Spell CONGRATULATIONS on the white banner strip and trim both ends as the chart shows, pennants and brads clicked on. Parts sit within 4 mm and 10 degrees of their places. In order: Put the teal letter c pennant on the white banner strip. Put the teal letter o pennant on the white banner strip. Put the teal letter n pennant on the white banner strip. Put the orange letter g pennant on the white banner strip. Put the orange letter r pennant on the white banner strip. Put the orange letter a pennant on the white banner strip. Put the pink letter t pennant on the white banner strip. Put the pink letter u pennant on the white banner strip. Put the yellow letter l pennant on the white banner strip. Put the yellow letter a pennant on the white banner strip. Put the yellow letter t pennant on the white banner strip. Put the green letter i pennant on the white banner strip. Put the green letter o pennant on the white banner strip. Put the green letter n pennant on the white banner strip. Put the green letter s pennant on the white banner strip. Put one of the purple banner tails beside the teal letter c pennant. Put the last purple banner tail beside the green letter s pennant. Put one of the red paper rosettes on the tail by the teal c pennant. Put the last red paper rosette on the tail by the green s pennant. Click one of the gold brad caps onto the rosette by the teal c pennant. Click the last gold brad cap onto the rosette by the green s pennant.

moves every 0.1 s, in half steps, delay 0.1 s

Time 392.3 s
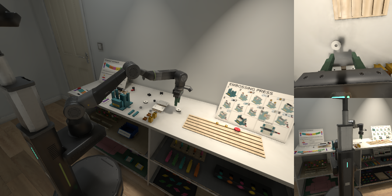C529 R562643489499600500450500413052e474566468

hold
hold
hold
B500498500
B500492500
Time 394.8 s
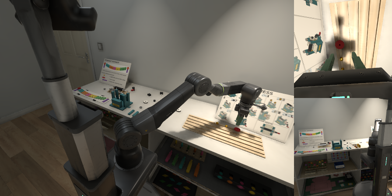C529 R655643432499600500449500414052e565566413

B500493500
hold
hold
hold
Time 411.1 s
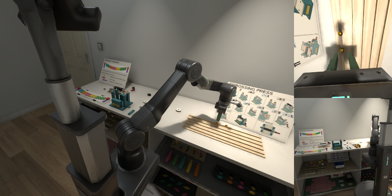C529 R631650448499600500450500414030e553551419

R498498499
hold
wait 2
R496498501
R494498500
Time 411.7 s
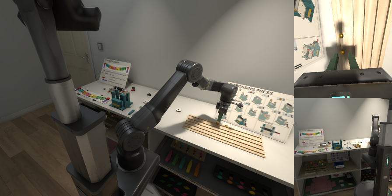C529 R632650448500600500450500414030e553551419

hold
hold
hold
R498508501
R497518503
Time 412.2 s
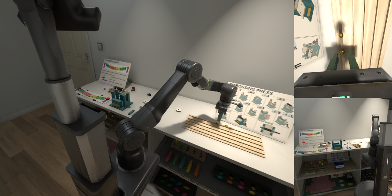C529 R632650448500600500450500414030e553551419

R497530503500498500500
R498534501
R496530501
R496520499
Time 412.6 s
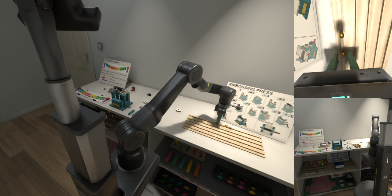C529 R632656449500600500451500413030e555554421

R498510499
hold
hold
R498496499500500500470
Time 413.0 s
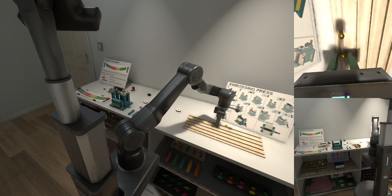C529 R632659449500600500451500413030e556555421

hold
hold
hold
hold
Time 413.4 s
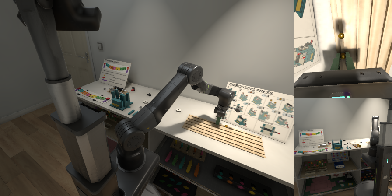C529 R632659449500600500451500413015e556555421

hold
R496496499
R496480499
R498462499
R498444499
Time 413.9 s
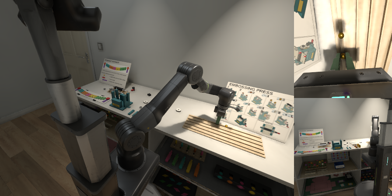C529 R631656449500600500451500413015e555554421

R498436499
R498440499
R498454499
R498474499
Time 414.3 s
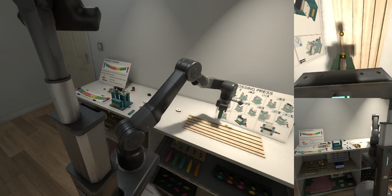C529 R631644449500600500451500413015e552549419

hold
hold
hold
B500505500
B500513500
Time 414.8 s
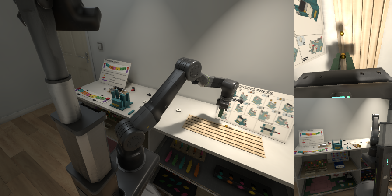C529 R632642449499600500451500413015e551548419

B500523501
B500531501
B500540501
B500547501
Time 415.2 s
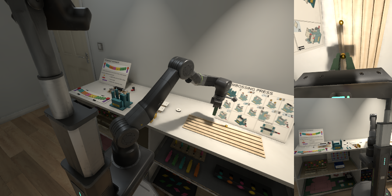C529 R622642455500600500451500413015e543548424

B500554501
B500559501
B500563501
B500566502
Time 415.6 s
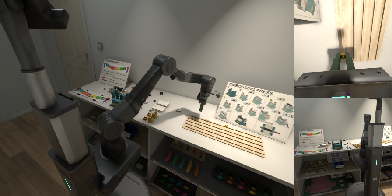C529 R601642468500600500451500413015e523548435

R498498499 B500568502
B500569501
B500568501
B500566502
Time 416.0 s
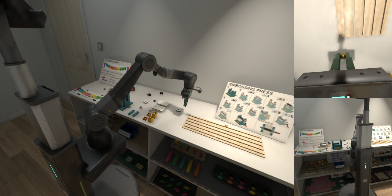C529 R574642484500600500451500413015e498548451

B500563502
B500558501
B500553501
B500546501
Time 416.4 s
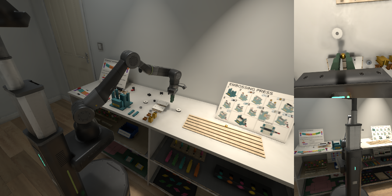C529 R551642498500600500452500412015e474548465

B500538501
B500530501
B500522500
B500513500
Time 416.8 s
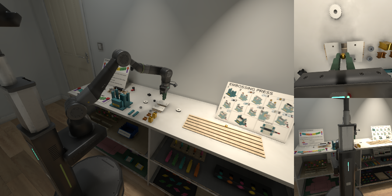C529 R537642507500600500452500412015e458548474

hold
hold
hold
hold
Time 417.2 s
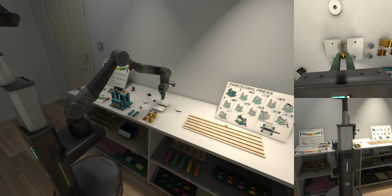C529 R535642507499600500452500412015e455548476

hold
R480496507
R459492514
R434486524
